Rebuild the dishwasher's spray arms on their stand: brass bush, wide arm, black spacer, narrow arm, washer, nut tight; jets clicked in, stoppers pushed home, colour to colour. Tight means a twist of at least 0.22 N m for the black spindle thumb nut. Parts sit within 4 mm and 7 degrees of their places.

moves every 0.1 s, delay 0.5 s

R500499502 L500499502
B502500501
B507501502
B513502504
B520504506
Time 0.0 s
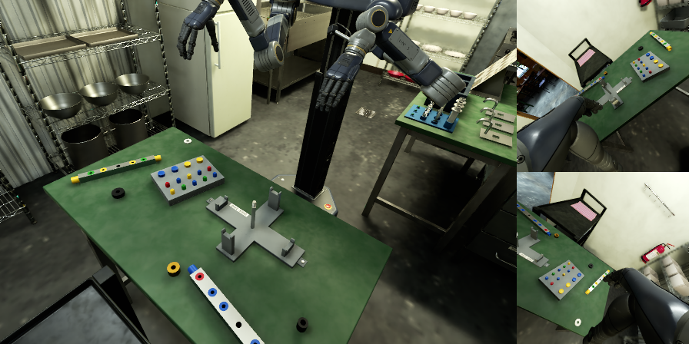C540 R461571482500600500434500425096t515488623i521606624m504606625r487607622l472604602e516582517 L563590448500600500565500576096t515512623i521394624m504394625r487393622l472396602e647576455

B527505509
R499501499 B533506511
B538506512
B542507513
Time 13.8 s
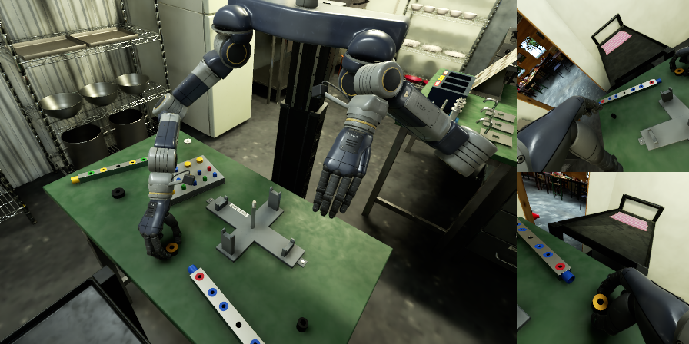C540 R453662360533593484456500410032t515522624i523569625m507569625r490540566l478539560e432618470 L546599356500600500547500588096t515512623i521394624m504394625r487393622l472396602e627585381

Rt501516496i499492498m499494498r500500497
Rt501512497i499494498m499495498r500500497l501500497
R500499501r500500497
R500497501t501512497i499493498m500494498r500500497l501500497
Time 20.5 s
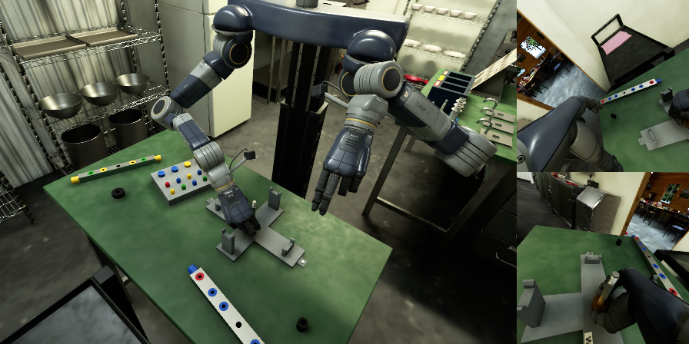C540 R507660381534593514539500408024t516526624i524564625m507565625r490543556l478541551e433617461 L546599356500600500547500588096t515512623i523394624m506394625r490460567l478461562e627585381

R500494501t501497500i500504500m500504500 L482514482502504504500t500489500i500505500m500512500
R500484501t500492500i500510500m500508500r500499502l500499502e494491494 L478519477502504505500t500495500i500505500m500505500
R500471501t500494500m500508500r500500504l500499504 L475523473503505506500t500499500i500501500
R500459501t499497500r500499504l500499503 L472526471503506506500t500491500i500505500m500504500r500499499l500500499e484516495
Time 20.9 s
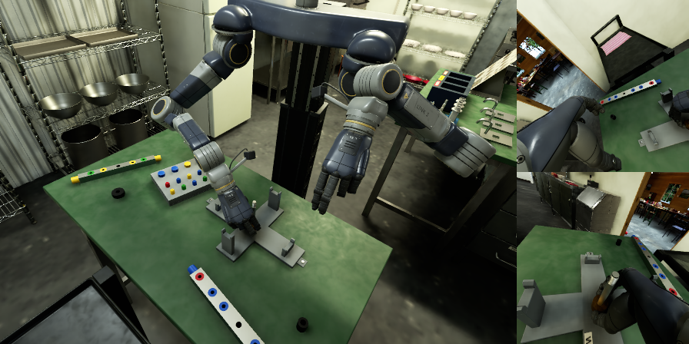C540 R507660381534593514539500408027t515524624i524565626m507566625r490543556l478541551e433617461 L544600354499600501548500588079t515501624i523409625m506405625r490460566l479461560e626587381

R496453503500501501500l501499505 L472528471503506506500t500498500i500501500m500503500e482515495
R489452506499502502500r500497504 L472530471504506507500t500491500i500505500m500505500r500500499e480516495
R478458510499505503500r500498504l501499504 L472531471504506507500t500502500i500499500m501500500r500500501e478515494
R467468514499507504500r500499505 L473532472503506506500t500503500r500500501e477513493
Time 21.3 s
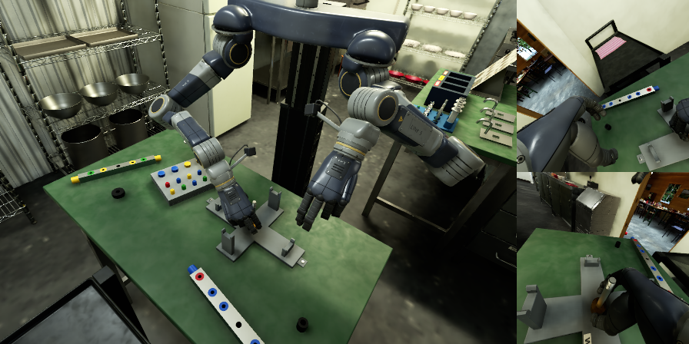C540 R507653381534593514538500408042t516518624i524574626m507574625r490542558l478540553e431614459 L534609344492599506554499584062t515492624i524416625m506414625r490460566l479461560e621594379

R460477516498509506500r500500502 L474534473503506506500m500498500
R456483517498510507500r500500502 L474535473503505506500
R455487518499510507500 L475534474503505505500
R455489518499510507500e488490534 L478533477503504505500
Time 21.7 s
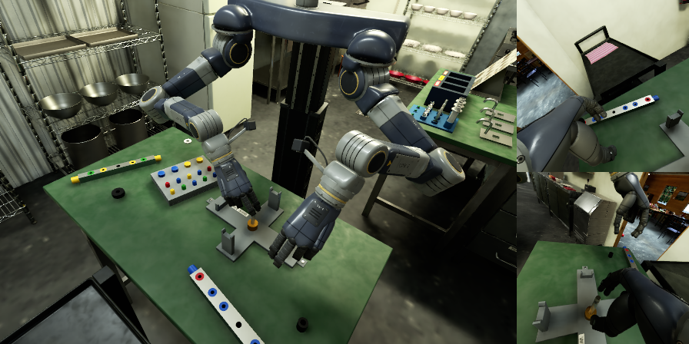C540 R502633383532594511534500406044t515517624i524576626m507576625r490540563l479539558e425605458 L522622330484598514562499578051t515485625i524419625m506418625r490460566l478461559e612600376

R454489518499510507500e490488534 L481530480503503504500
R455489518499510508500e493489533 L485525484502503503500
R455489517500510508500e495489530 L490519490501502503500
R455489517500510507500e497489529 L495515496
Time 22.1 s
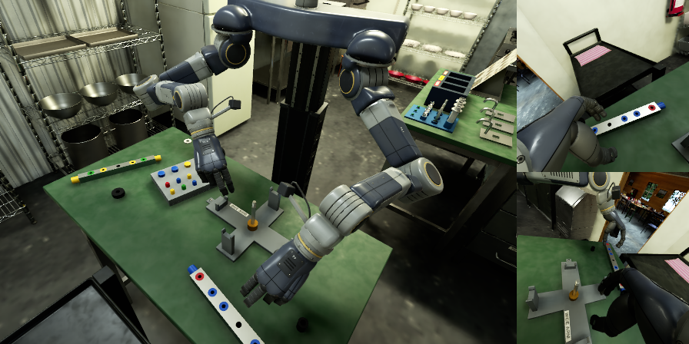C540 R483625390524597505520500402044t515517624i524576626m507576625r490540566l479539560e419601471 L510638318478595522569499572058t515490624i524417625m506417625r490460566l478461559e600605373

R456489517500510507500e498490528 L499510499
R458489516500510507500e499489525 L500505500500500500500
R465491514501509506500e500491518 L501503500
R474493510501506505500e500494512
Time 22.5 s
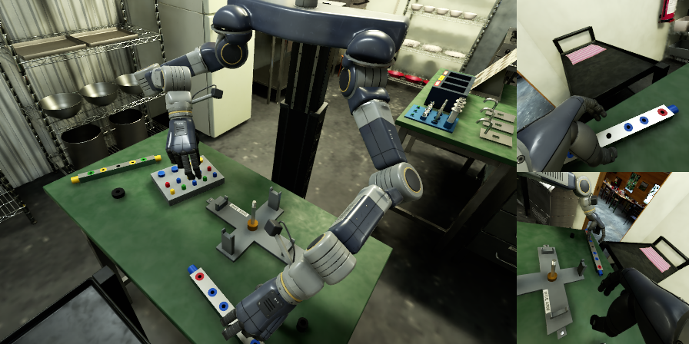C540 R462620397513599500504500400044t515517624i524576626m507576625r490540566l479539560e415596487 L503650311474593527572500569058t515490624i524417625m506417625r490460566l478461559e589606371

R485496506501503503500
R495498503
hold
hold
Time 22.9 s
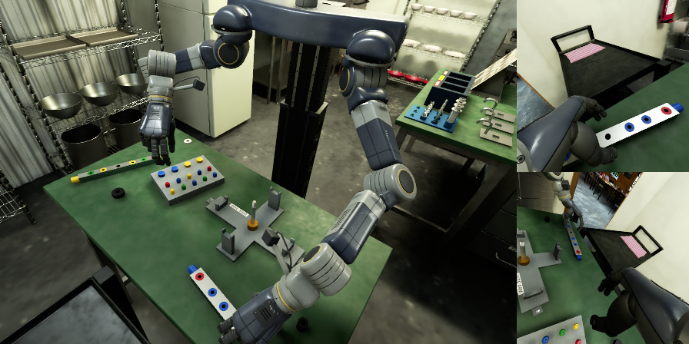C540 R443616404503600499489500401044t515517624i524576626m507576625r490540566l479539560e415592499 L502653310474593527573500569058t515490624i524417625m506417625r490460566l478461559e587607371

hold
hold
R501500500 L501498502
hold
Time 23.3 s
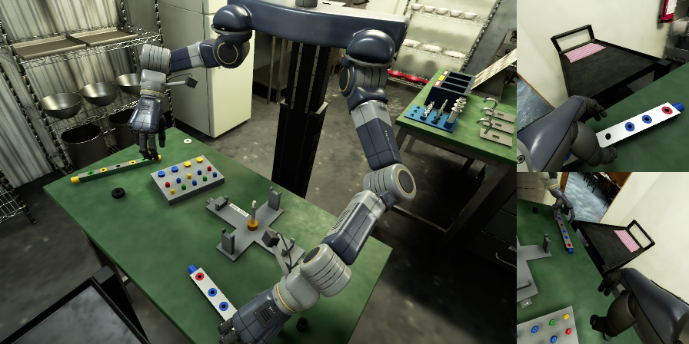C540 R439615406501600500486500401044t515517624i524576626m507576625r490540566l479539560e415591501 L502653310474593527572500569058t515490624i524417625m506417625r490460566l478461559e587607371

hold
R502500501
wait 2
L501508501t500495500i500505500m500505500
L502516501
L501517501t500495500i500505500m500505500
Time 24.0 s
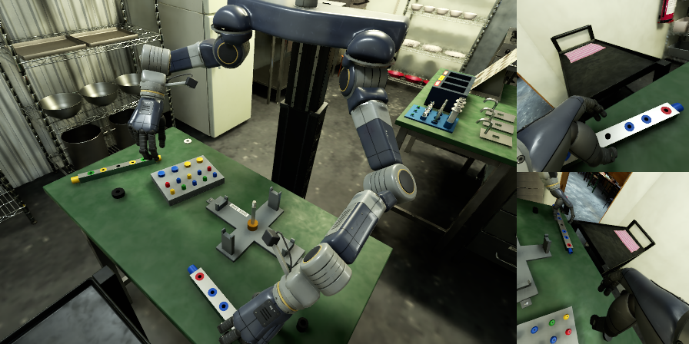C540 R439615406500600500486500401044t515517624i524576626m507576625r490540566l479539560e415591500 L502653311474593527572500569058t515490624i524417625m506417625r490460566l478461559e588607371

L501514500t500496500i500505500m500505500
L500510501t500496500i500505500m500505500
L501506501t500496500i500505500m500505500
L501502501t500496500i500505500m500505500
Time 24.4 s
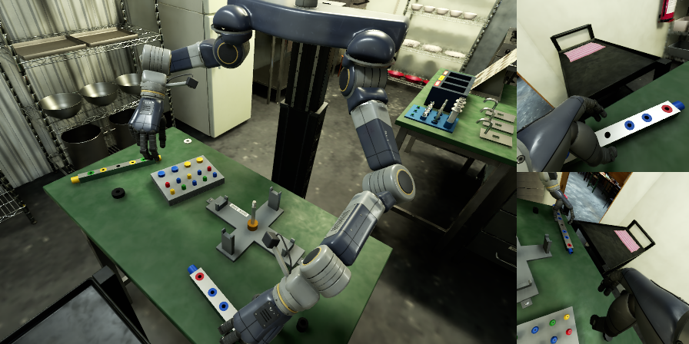C540 R439615406500600500487500401044t515517624i524576626m507576625r490540566l479539560e415591500 L503657311474593527572500569051t515486625i524421625m506420625r490460566l478461559e587608372

Lt500496500i500505500m500505500
Lt500496500i500505500m500505500
Lt500495500i500500499m500501500
Lt500495500i500499500m500499500
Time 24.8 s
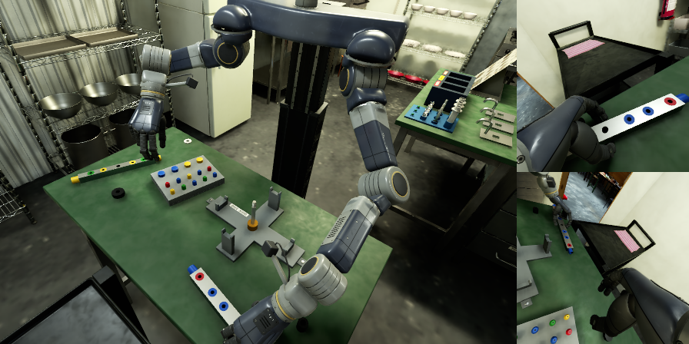C540 R439615406500600500486500401044t515517624i524576626m507576625r490540566l479539560e415591500 L503662311474593527573500569040t515482625i524427625m506426625r490460566l478461559e586610373

Lt500495499i500504500m500503499
Lt501485496i499510498m500509497r500500497l501500498
Lt502476492i498515496m500514495
Lt502473491i498515496m500514495r500500497l501499497
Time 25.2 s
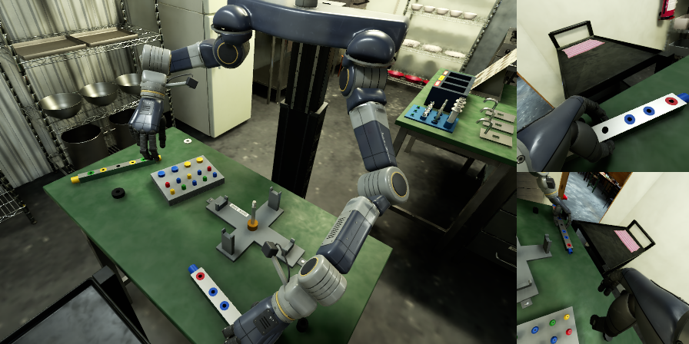C540 R439615406500600500486500401044t515517624i524576626m507576625r490540566l479539560e415591500 L503662311474593527572500569031t515477625i524431625m506431626r490460566l478461559e585610373

Lt502472490i498515496m499514495r500500497
Lr500500497l501500498
L501496501r500500497l500500498
L501492501r500500497l500500498
L500484503
L501478509t503473491r500499497l500499498e511494498
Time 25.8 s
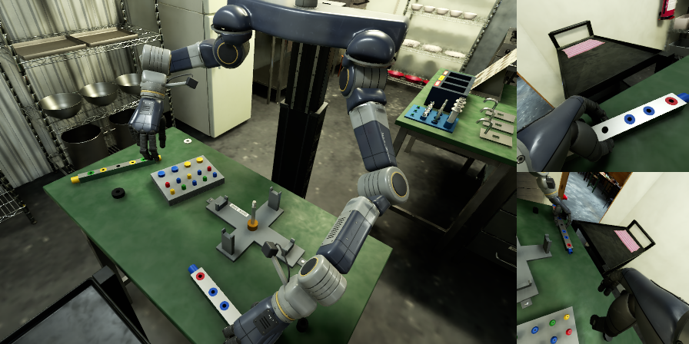C540 R439615406500600500486500401044t515517624i524576626m507576625r490540566l479539560e415591500 L503662311474593527572500569027t515475624i524433625m507432625r490460563l479460557e586610373

L502472519500499500500
L504469529500498500500
L504468537500498500500r500499499l500499499
L504468542500498500500
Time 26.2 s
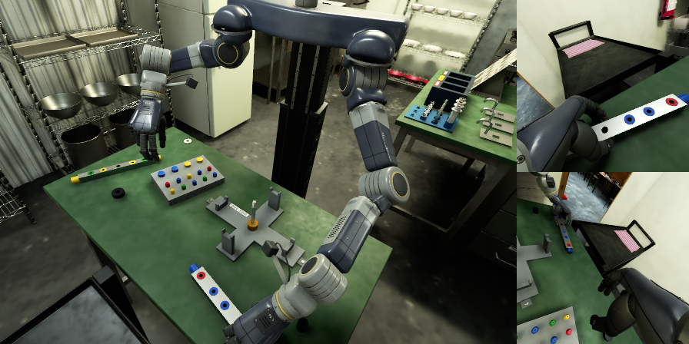C540 R439615406500600500486500401044t515517624i524576626m507576625r490540566l479539560e415591500 L503660311474593527572500569027t515474624i524432625m506432625r490460559l479460554e587610373

L503468545500498500500e521501509
L503471547501498500500r499499499e518501509
L504476549501497500500e515505511
L504480551501497500500e512507512
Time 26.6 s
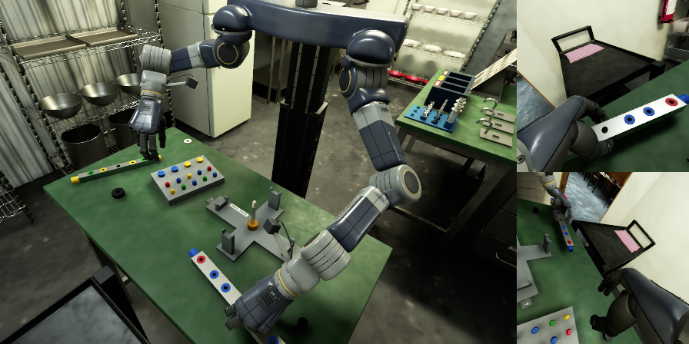C540 R439615406501600500486500401044t515517624i524576626m507576625r490540566l479539560e415591500 L503650318474593526571500570027t515475624i524433625m506432625r490459557l478459552e594609374

L504484553500497500500e509509513
R500499501 L505487554500497500500e507510513
L505489552501498500500e504509511
L504490548501498500500e501508509
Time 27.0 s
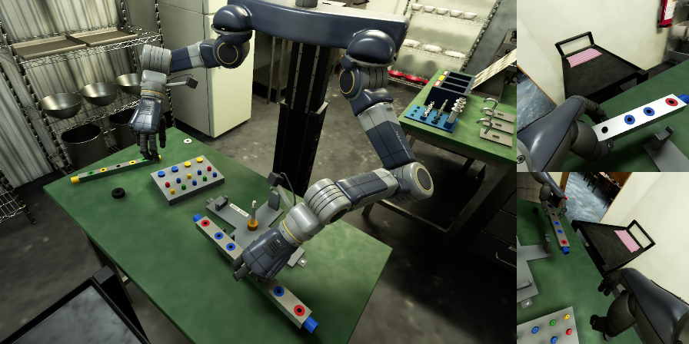C540 R439615406500600500486500401044t515517624i524576626m507576625r490540566l479539560e415591500 L505635340472593525568500573027t515475624i524433625m506432625r490458556l478458551e605612381

L503493541501498500500e498507508
L503497533e498507506
L502502522500499500500e499506506
L501506513
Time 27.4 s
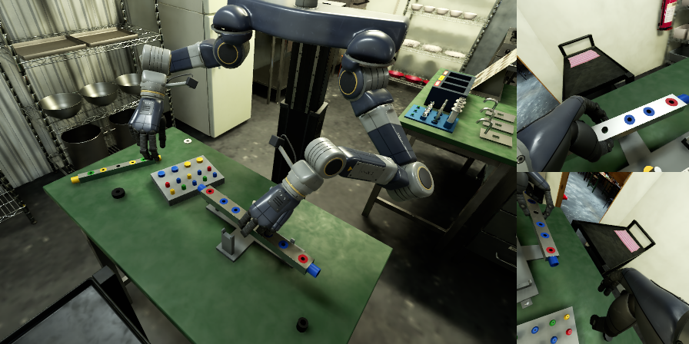C540 R439615406501600500486500401044t515517624i524576626m507576625r490540566l479539560e415591500 L507629363471593523564501577027t515475624i524433625m506432625r490457556l478458551e609616387

L501506506
L501504502
L501502501
hold
